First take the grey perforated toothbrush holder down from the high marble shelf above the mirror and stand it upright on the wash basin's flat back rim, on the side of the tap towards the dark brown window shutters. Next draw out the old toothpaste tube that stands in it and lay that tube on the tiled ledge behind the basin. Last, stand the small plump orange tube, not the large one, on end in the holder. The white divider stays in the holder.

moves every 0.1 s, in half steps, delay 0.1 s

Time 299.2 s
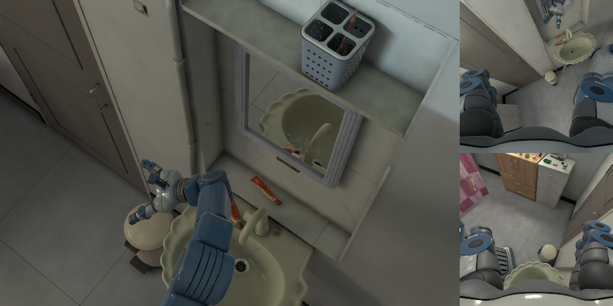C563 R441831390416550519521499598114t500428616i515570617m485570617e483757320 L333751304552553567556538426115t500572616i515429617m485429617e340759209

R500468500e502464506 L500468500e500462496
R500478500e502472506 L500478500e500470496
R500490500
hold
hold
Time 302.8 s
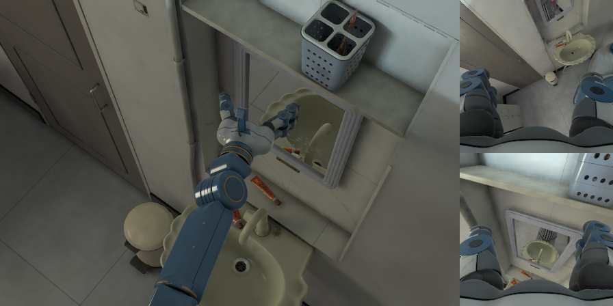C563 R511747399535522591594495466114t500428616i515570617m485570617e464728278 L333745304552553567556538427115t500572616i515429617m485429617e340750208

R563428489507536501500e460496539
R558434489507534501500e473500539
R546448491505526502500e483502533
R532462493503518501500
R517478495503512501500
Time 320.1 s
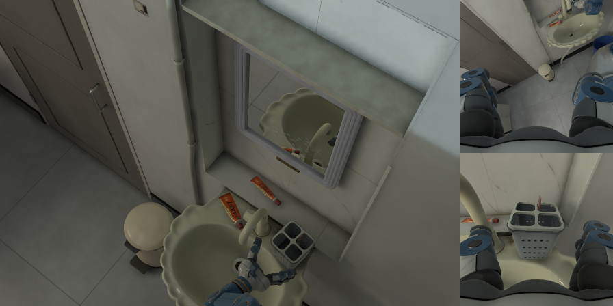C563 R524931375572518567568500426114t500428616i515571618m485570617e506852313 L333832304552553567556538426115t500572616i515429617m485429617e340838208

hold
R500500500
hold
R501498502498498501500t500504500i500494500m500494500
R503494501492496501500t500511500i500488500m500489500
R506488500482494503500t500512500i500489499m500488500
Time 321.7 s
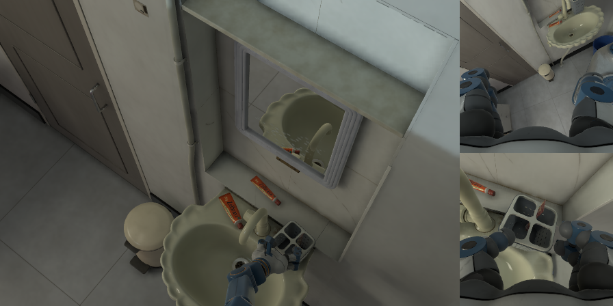C563 R533923381555559558582472451049t500463610i515535611m485534611e492831301 L333832304552553567556538426115t500572616i515429617m485429617e340838208

R523498525476488504500t500511499i500489499m500488499
R521498519477490503500i500491499m500494499
R521496519479490502500m500494500
R522496521480488504500t500505500i500495500m500496500
R522498521480488504500t500502499i500499499m500498499
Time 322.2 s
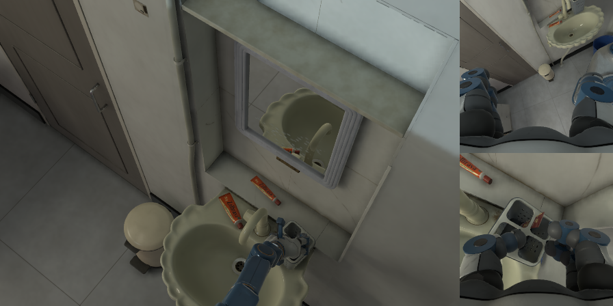C563 R540922388547574549588465468023t500476608i515522609m485522609e490832307 L332832304552553567556538427115t500572616i515429617m485429617e340838208

R524498520478490505500t500503500i500498500m500498500
R522500521476488506500t500503499i500498499m500497499
R520500522476488506500t500500501i500500501m500500501
R516500517482490503500t500501500i500499500m500499500
R510500509490492502500
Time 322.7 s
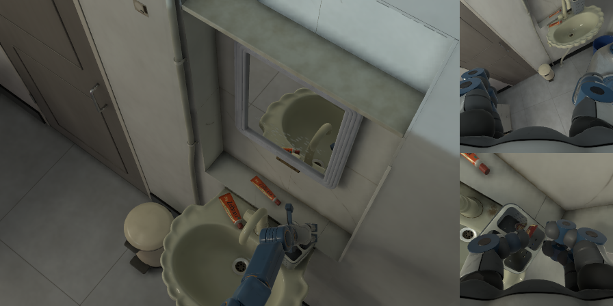C563 R546921394539585537592464484016t500480608i515519609m485519609e497840311 L333832304552553567556538426115t500572616i515429617m485429617e340838208

R505498502i500499500
hold
hold
R498512501497500499500
R498522501
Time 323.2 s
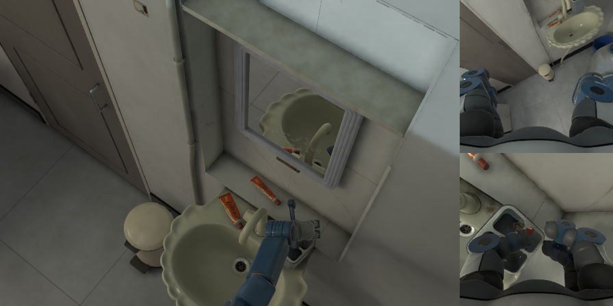C563 R547921395537586534593465489016t500480608i515519609m485518609e498842312 L333832304552553567556538426115t500572616i515429617m485429617e340838208

R498524501
R500522500
R500520500
R500518500
R500518500
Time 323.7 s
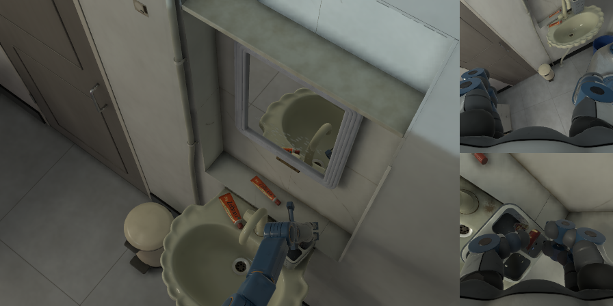C563 R547927396537587533593464490016t500480608i515519609m485518609e499844315 L333832304552553567556538426115t500572616i515429617m485429617e340838208

R499516498
hold
hold
R502500499
hold
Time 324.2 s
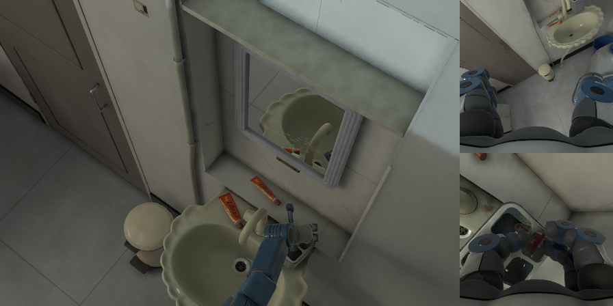C563 R547930395537587533593464490016t500480608i515519609m485518609e500845315 L333832304552553567556538426115t500572616i515429617m485429617e340838208

R500500500
hold
Rt500505500i500495500m500495500
hold
Rt500505500i500495500m500495500
Rt500505500i500494502m500494503
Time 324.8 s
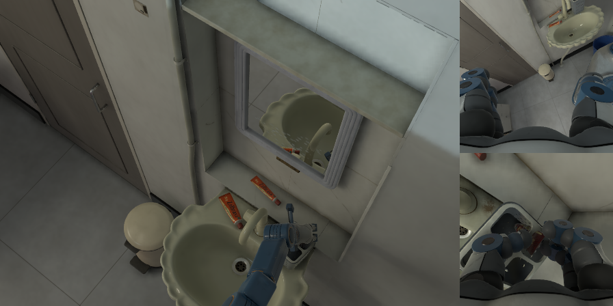C563 R547930396537587533593464490009t500484608i515515610m485515610e500846315 L333832304552553567556538426115t500572616i515429617m485429617e340838208

Rt500505500i500494502m500494502
Rt500505500i500493501m500493501
Rt500505500i500494499m500494499
Rt500501499i500498499m500498499
R501492497t500502498i500497499m500497498
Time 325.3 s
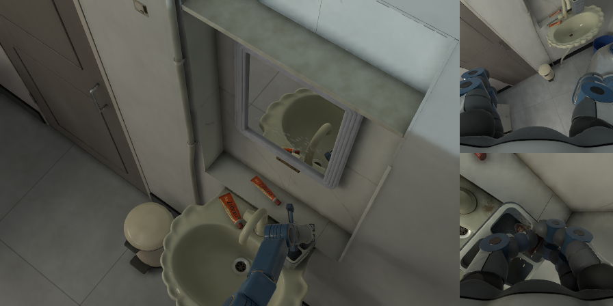C563 R547930395537587533593464490000t500490608i515508611m485508612e500846315 L333832304552553567556538426115t500572616i515429617m485429617e340838208

R503478492t500502498i500498499
R506466489
R507462486
R506456489
R504448490502500499500
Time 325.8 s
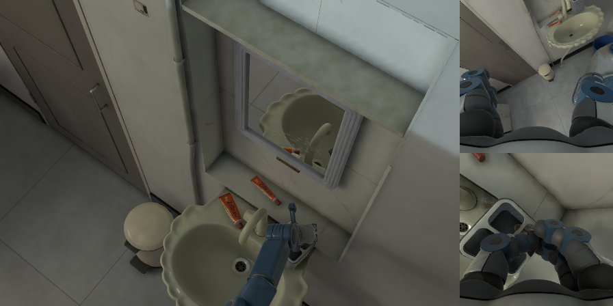C563 R548923393537587533593464490000t500491607i515506610m484507611e499843312 L333832304552553567556538426115t500572616i515429617m485429617e340838208

R501438491
R499432492503500497500
R497424493505500496500m501498499
R494418492505502496500
R490422496506506498500
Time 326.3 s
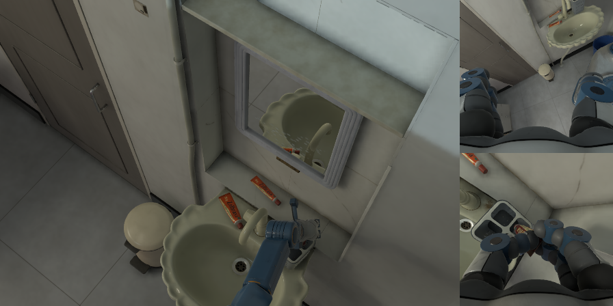C563 R548905391539585536592462488000t500491607i515506610m484507611e495836306 L333832304552553567556538426115t500572616i515429617m485429617e340838208

R483438507508510503500
R478462520512518508500
R476486530514526514500i500499499
R472502536515530515500
R472504536516530517500
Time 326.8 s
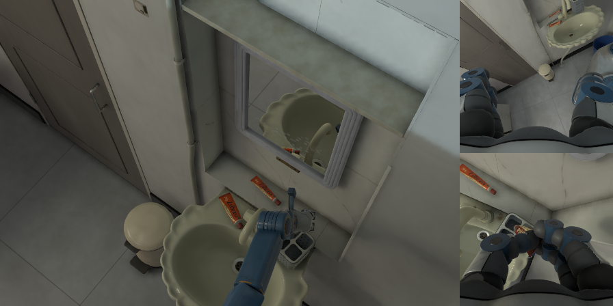C563 R543893395540584538591470470000t500491607i515506610m485507611e492832304 L333832304552553567556538426115t500572616i515429617m485429617e340838208

R470504537516530517500
R470504537515530515500t500501500
R468508537515528515500m501498498
R465514541514528518500
R461520542515528520500
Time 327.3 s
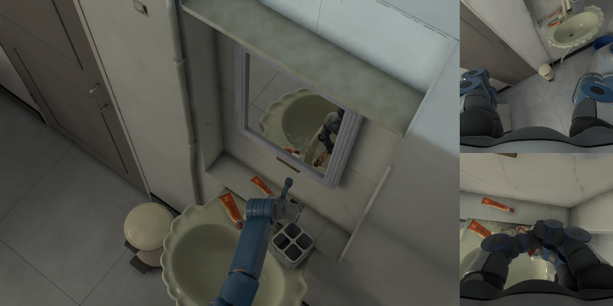C563 R534895405537584539581491443000t500491607i515506610m485507611e491835311 L332832304552553567556538427115t500572616i515429617m485429617e340838208

R456526545513528521500
R453532548513528521500
R449538550513528521500
R449540550511528521500
R450542551511528521500
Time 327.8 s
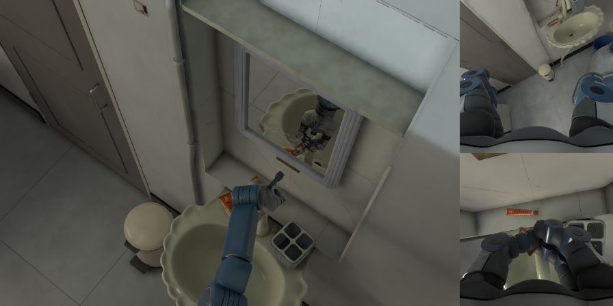C563 R521904418531586540563513423000t500491607i515506610m485507611e489840321 L333832304552553567556538427115t500572616i515429617m485429617e340838208

R450542551512528523500
R450540551512528523500
R449538550512528523500
R449538550513526521500
R453536548513524521500
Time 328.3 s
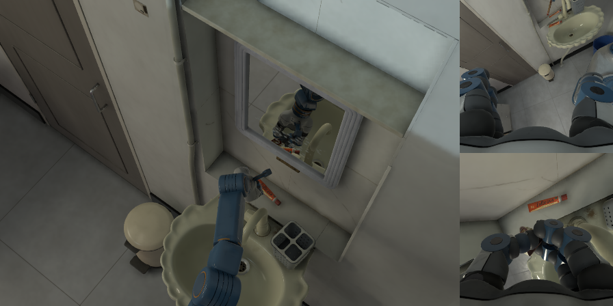C563 R507915432523588542536532412000t500491607i515506610m485507611e486850333 L333832304552553567556538427115t500572616i515429617m485429617e340838208

R459534543510524520500
R467526535509520516500
R478518525506512510500
R486508514505506507500
hold
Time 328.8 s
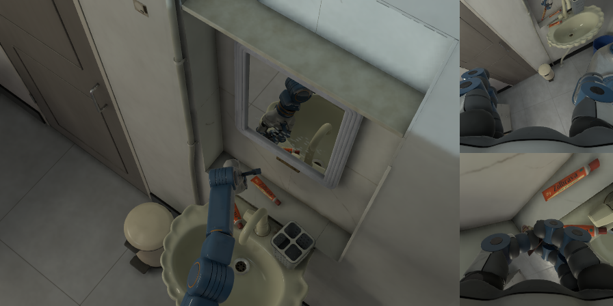C563 R498923441518588545515543411000t500491607i515506610m485507611e482858341 L332832304552553567556538426115t500572616i515429617m485429617e340838208

R500500500
hold
hold
hold
R490510506500504500500
